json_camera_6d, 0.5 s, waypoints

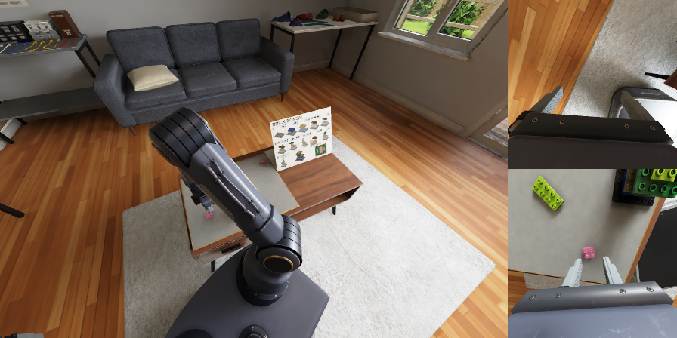R -212 171 783, 1 64 77, 63 60 -50, 38. L -627 495 429, 0 64 77, 66 -58 48, 110. Base. Head -49 50. Camera 1244, 0 -64 -77
{"right": {"position": [-0.212, 0.171, 0.783], "rotation": [0.777, -0.488, 0.397, 0.629, 0.596, -0.499], "gripper": 0.038}, "left": {"position": [-0.627, 0.495, 0.429], "rotation": [-0.749, -0.510, 0.423, 0.662, -0.577, 0.479], "gripper": 0.110}, "base": [0.000, 0.000, 0.000], "head": [-0.847, 0.878]}

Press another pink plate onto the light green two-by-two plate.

{"right": {"position": [-0.228, 0.206, 0.826], "rotation": [0.753, -0.505, 0.422, 0.659, 0.580, -0.480], "gripper": 0.038}, "left": {"position": [-0.627, 0.495, 0.429], "rotation": [-0.750, -0.509, 0.423, 0.662, -0.577, 0.479], "gripper": 0.110}, "base": [0.000, 0.000, 0.000], "head": [-0.847, 0.878]}
